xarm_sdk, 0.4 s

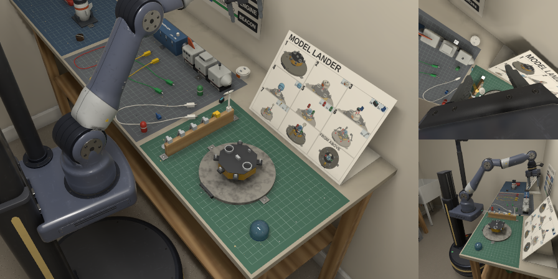R 668 131 321, 22 -2 -98, 83 -52 20, 76. Base. Camera -36 -890 1096, 33 59 -74, 87 -49 -1
arm.set_servo_cartesian([668.1, 130.9, 320.8, 168.6, -5.6, 58.8])
arm.set_gripper_position(587)
base.move(0.0, 0.0, 0.0)

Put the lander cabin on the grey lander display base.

arm.set_servo_cartesian([718.6, 190.0, 252.4, 179.5, -19.3, 53.8])
base.move(0.2, 0.0, 0.0)
